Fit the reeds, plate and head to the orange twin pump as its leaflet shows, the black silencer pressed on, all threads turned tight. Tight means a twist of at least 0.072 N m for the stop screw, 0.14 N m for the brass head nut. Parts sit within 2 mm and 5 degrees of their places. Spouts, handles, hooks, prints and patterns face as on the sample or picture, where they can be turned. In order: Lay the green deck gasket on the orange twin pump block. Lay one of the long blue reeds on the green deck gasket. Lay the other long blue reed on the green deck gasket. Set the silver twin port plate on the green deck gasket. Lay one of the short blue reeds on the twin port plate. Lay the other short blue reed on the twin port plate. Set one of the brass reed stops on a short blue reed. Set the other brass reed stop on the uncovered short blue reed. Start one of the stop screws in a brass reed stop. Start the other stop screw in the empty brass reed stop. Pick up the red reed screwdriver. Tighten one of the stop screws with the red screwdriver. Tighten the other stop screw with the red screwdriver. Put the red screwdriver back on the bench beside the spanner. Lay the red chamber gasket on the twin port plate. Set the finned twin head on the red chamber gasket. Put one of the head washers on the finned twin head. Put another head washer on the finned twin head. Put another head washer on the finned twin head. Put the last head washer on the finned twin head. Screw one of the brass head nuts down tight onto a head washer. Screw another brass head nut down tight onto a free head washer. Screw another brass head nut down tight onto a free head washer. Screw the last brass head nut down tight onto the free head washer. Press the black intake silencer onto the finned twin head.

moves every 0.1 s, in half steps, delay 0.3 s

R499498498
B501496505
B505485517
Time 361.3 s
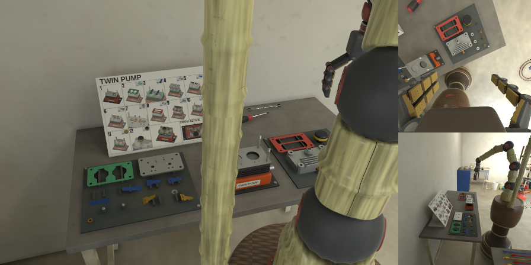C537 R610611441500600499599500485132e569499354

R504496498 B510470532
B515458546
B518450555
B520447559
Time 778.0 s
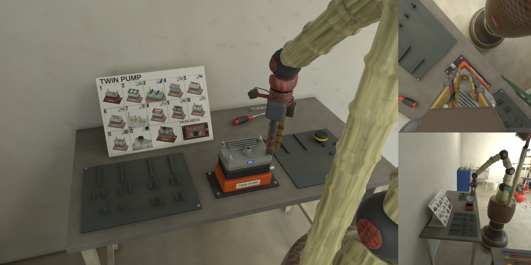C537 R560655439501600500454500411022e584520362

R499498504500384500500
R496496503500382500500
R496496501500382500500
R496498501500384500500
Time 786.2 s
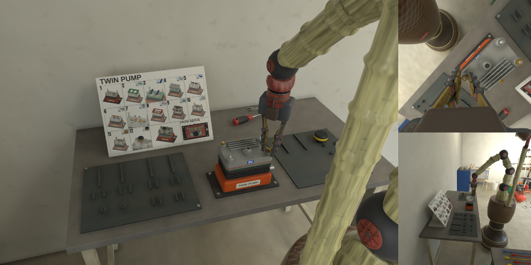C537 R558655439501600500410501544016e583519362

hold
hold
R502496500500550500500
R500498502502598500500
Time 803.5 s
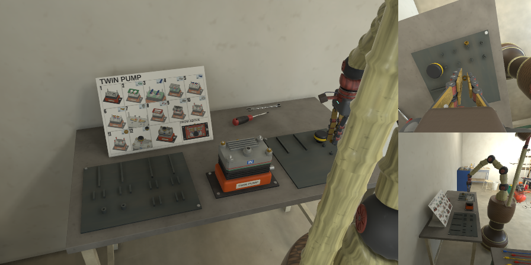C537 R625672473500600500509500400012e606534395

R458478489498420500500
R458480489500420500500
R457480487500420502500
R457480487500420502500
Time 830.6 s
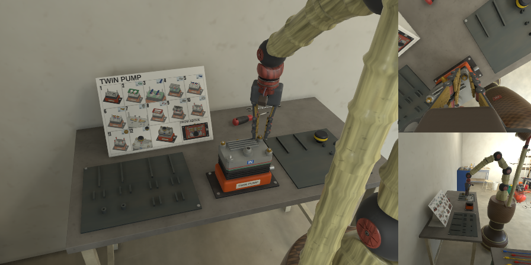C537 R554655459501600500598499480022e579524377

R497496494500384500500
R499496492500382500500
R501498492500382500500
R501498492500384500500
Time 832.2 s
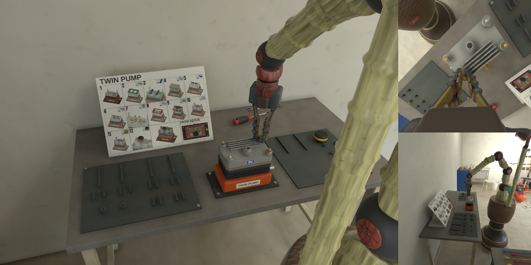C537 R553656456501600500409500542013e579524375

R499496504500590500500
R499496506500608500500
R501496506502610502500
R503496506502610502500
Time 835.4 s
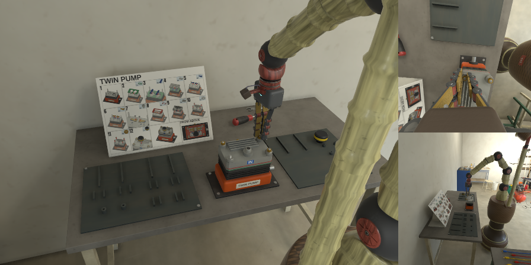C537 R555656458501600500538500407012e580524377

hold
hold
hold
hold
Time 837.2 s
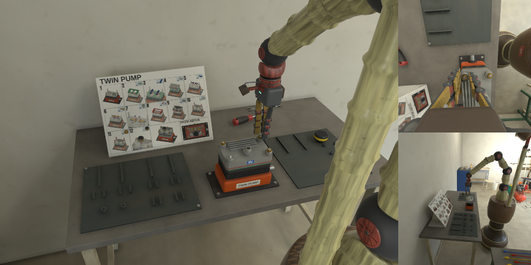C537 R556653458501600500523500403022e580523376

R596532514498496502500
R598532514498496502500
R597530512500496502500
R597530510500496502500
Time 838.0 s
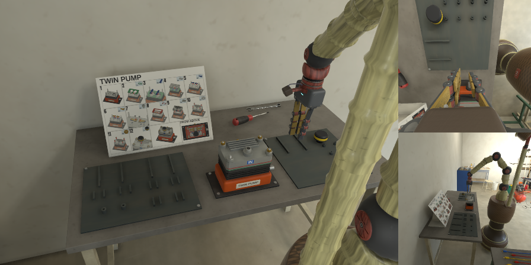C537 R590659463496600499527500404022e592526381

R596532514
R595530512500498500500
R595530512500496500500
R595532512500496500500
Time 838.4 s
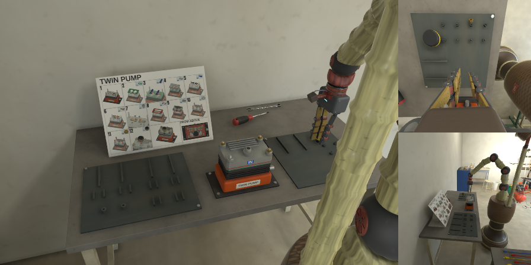C537 R611667466494600498530500404022e601530388

R595532512500496500500
R591530513500496500500
R579532509500498500500
R560532508500498500500
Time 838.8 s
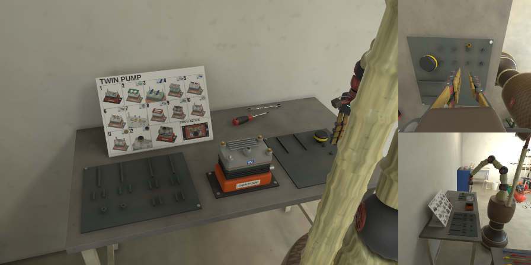C537 R632674469493600497532500405022e612536396

R533530505
R511522502
R500512498
hold
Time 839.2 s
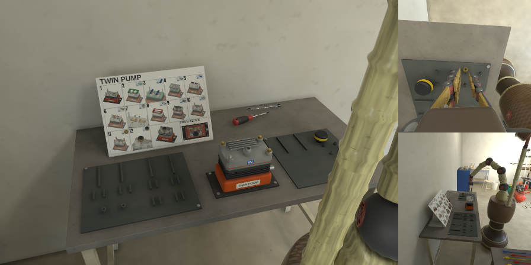C537 R648681472491600496534500406022e622544402

hold
hold
hold
hold
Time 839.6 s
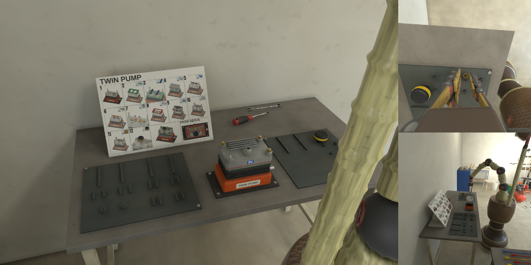C537 R651686472491600496534500406022e624546404

R496496499
hold
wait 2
R497502494
R497508492500502500500
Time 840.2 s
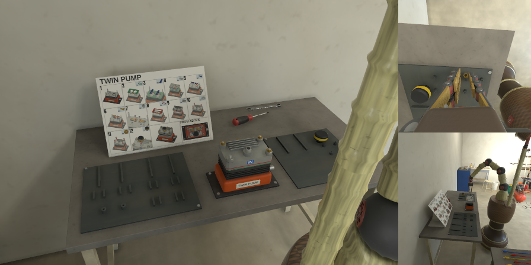C537 R651686472492600496534500406022e623546404

R497512492
R497514494
R495514495
R495510497
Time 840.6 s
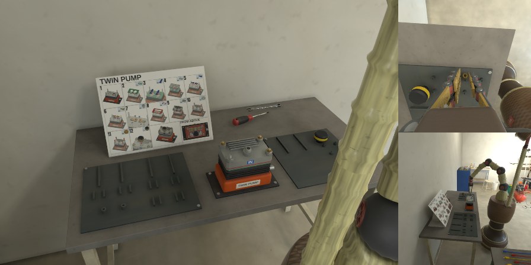C537 R651687472492600497533500406022e623547404

R498504498
hold
hold
R497496496502500500489
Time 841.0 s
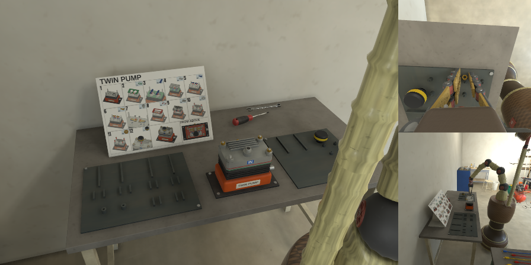C537 R650691471491600496533499406022e624548405

hold
hold
R500496498
hold
hold
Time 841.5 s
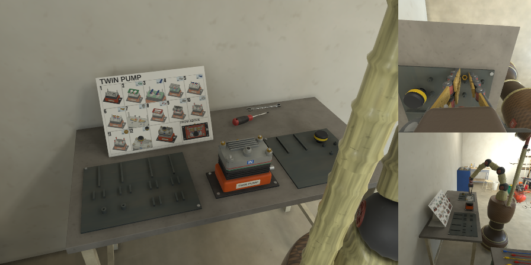C537 R650691471492600497533500406022e624548405

hold
R498496498500500500496
R498496498500500500505
hold
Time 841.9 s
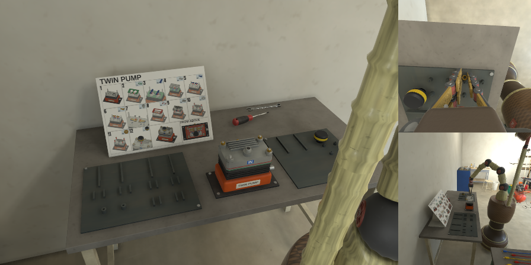C537 R650691471492600497533500406014e624548405

hold
R500488498
R497478496
R491462495502498498500
R479454493503494495500
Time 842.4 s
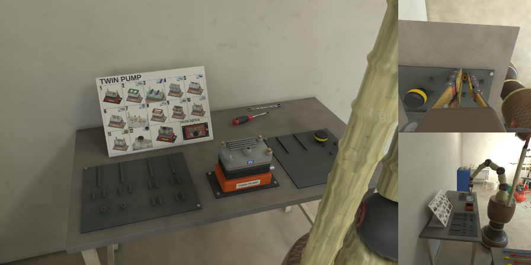C537 R650691471491600497533500406014e624548405

R449466486509482490500
R419486475512468484500
R404498469515464479500
R404502471515464479500
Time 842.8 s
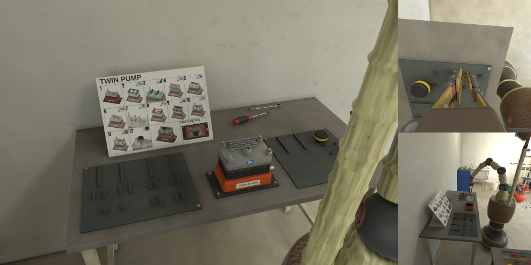C537 R647683471494600499537501407014e621544401

R413510474511466482500
R428516480510470484500
R453518486506480489500
R476514492503490493500
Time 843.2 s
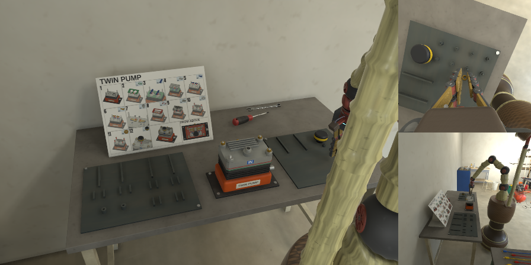C537 R627684465509599510560503420014e607536392

R491508495
hold
hold
hold
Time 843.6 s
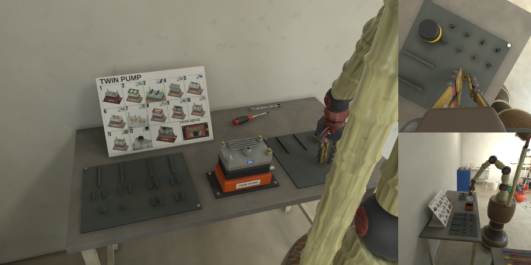C537 R618688462515598515570500429014e599536390

hold
hold
R504496497
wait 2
R500498498
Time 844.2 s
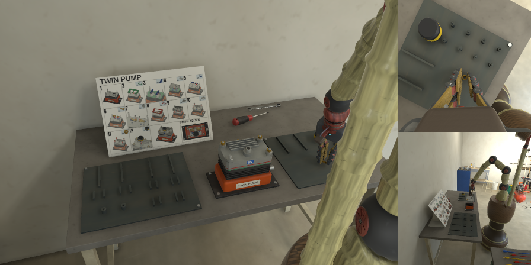C537 R618688462515598515570500429014e599536390

hold
hold
R500502500
R500508498498500500500
R500510498
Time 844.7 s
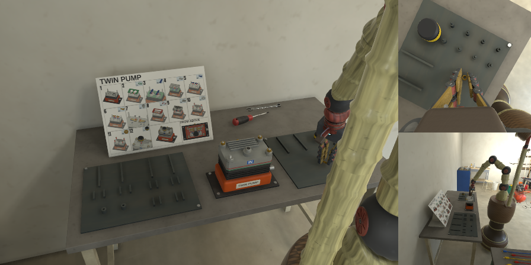C537 R619688462515598515570500429014e599536390

R500508500500500500511
R500504498
hold
hold
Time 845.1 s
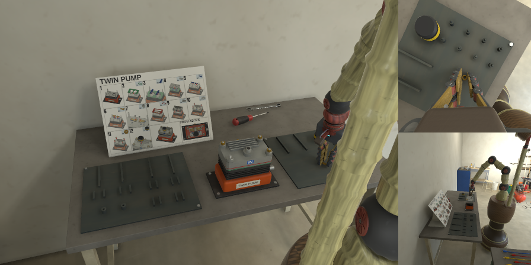C537 R619690462515598514570500429014e600537392

hold
hold
hold
hold
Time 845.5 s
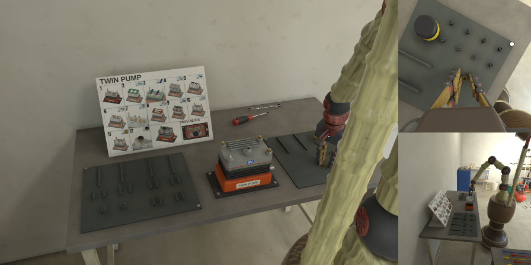C537 R619691462515598514570500429025e600537392

R502498498499512504500
R502496498495524509500
R502496500494534513500
R504494499494538515500
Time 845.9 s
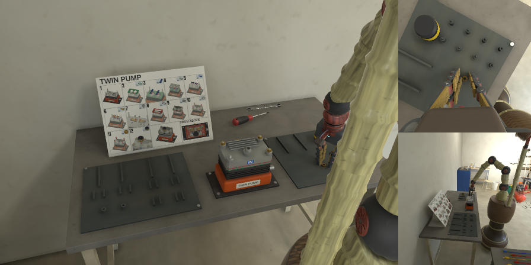C537 R618691462514598514569500428025e600537392

R504494497492540513500
R502492498492540513500
R502492498492536512500
R501496496491530510500
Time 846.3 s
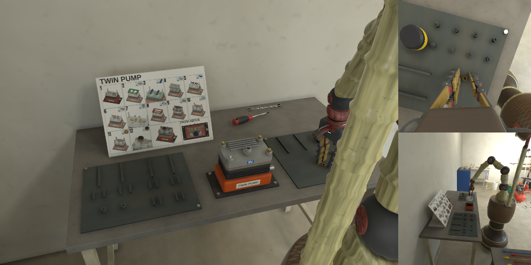C537 R619690462507600506548502413025e602538394

R500496500497518505500
hold
R499496496500500500500
hold
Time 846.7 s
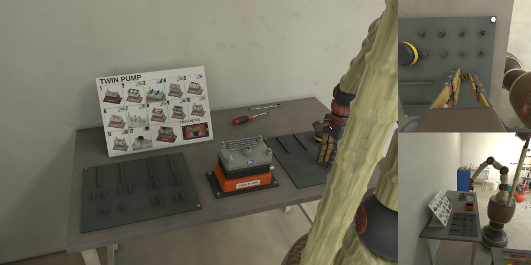C537 R619690462500600499525499403025e605539397

R500498498
R500500498
R499504496
R499504496
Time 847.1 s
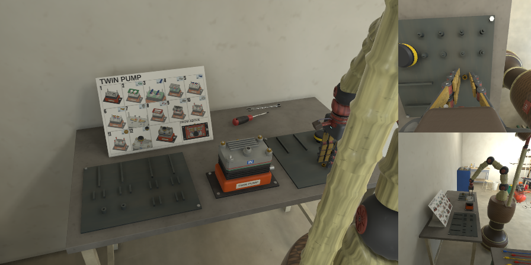C537 R619690462500600499524499403025e605539397

R500504498
hold
R500498498
R500496498500498500484
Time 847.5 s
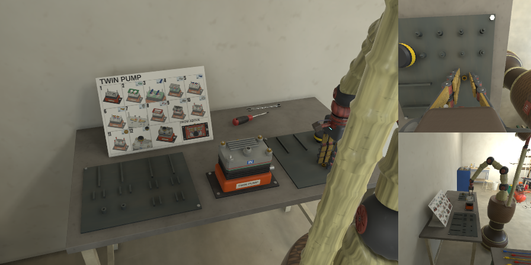C537 R619691462500600499524499403025e605540398

hold
hold
hold
hold
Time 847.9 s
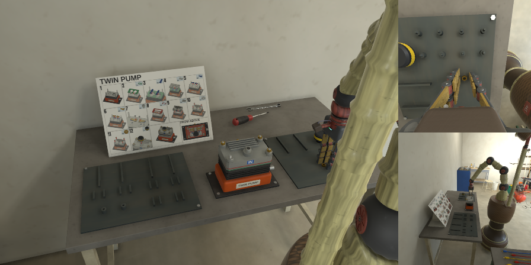C537 R619691462500600499525499403025e605540398

hold
hold
R500498498500500500496
hold
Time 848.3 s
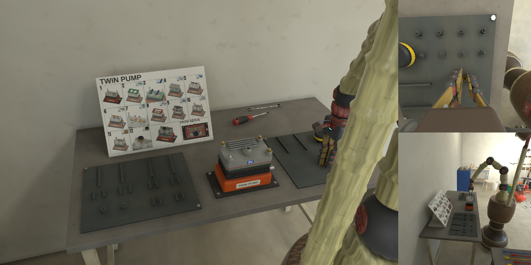C537 R619691462500600499525499403013e605540398

hold
hold
hold
R500498498502500500504
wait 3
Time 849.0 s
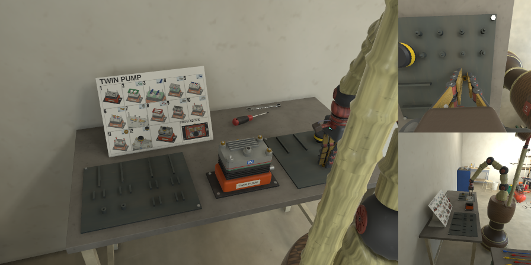C537 R619691462500600499525499403012e605540398

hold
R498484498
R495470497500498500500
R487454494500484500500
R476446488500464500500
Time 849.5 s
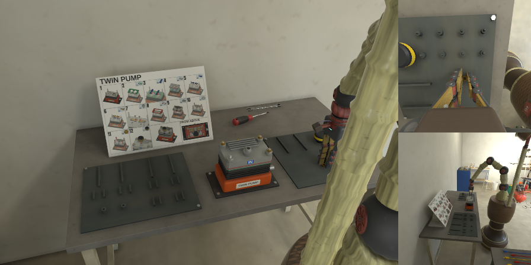C537 R619691462500600499525500403012e605540398

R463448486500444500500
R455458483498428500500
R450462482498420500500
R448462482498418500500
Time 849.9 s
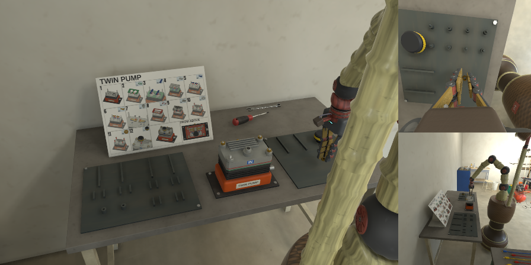C537 R616682461500600500543500410013e603535392

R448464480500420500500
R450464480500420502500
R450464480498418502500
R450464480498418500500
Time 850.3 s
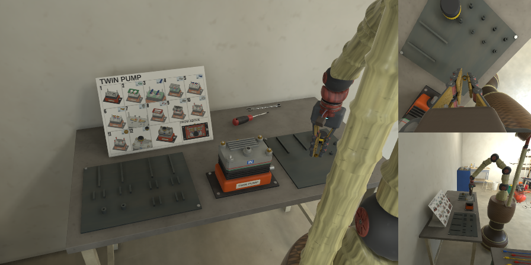C537 R606675457501600499582499443013e597530385

R450464480498420500500
R450462482500420502500
R450464482500420502500
R450466480500420500500
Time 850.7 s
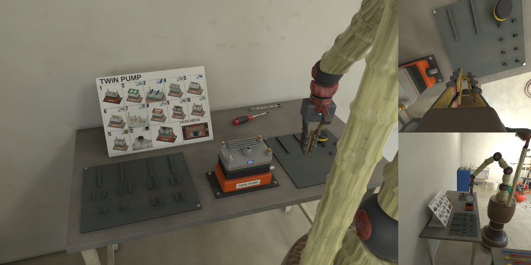C537 R594667453501600500600499508012e593526378

R448466480498418500500
R448468480498418500500
R448472480498420502500
R448474480498420502500
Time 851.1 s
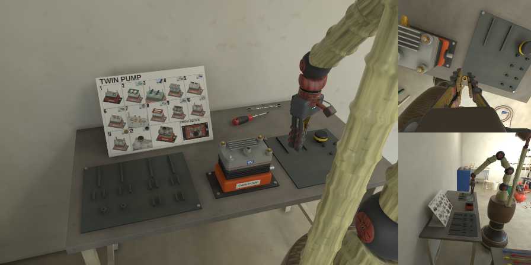C537 R584660450501600500582499557012e589522370

R448474480500420502500
R448476478500420502500
R446480479498418500500
R446482479498418500500
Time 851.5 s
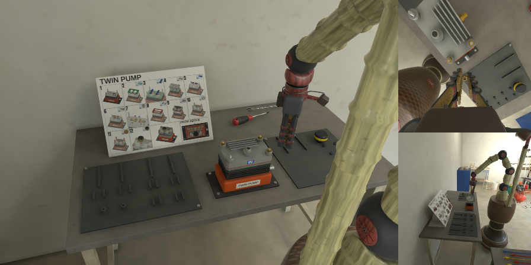C537 R570654445501600500527500596012e587520365

R444484481498420502500
R446486479500420502500
R443488477500418502500
R443490477498418502500
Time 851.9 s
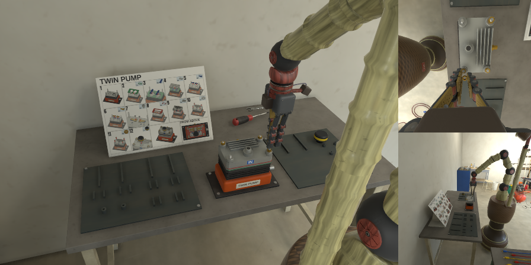C537 R558650441501600500466501594012e584519361

R443490477498420502500
R441492477500420502500
R441492477500420502500
R443494477498420500500
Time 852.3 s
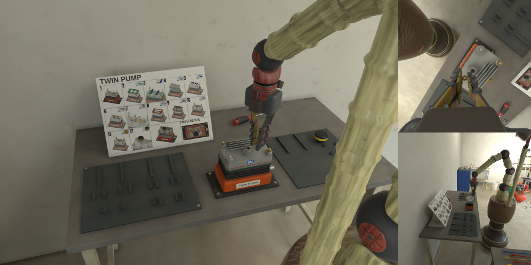C537 R545648436501600500418501558012e582519359

R448498480498422500500
R455504483500430502500
R471514487500456502500
R490520491
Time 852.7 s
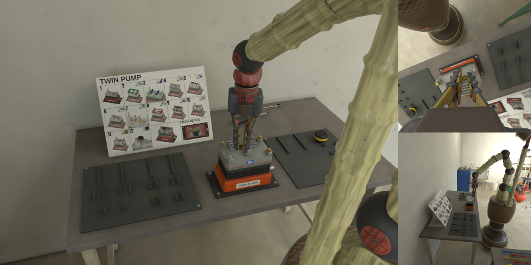C537 R532647432501600500400501501012e579519359

R499514496
hold
hold
hold
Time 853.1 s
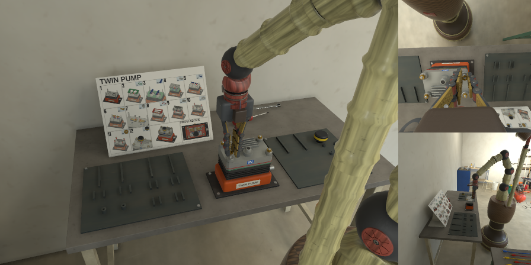C537 R527651430501600500403501475012e575520360

hold
R502500502
R504504501
R504506499
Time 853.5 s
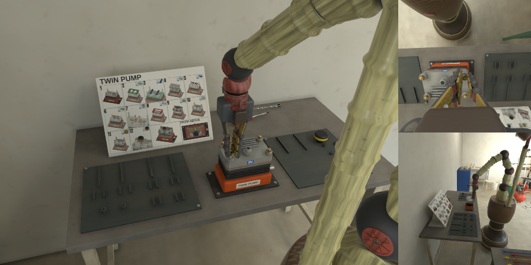C537 R527651430501600500403501475012e575520360

R502506498
R502506498
R502506500
hold
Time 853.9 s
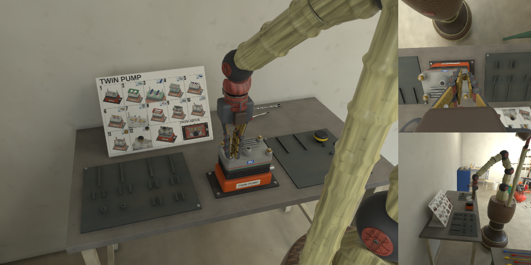C537 R527653430501600500403501475012e575520361

R502496498
hold
hold
hold
hold
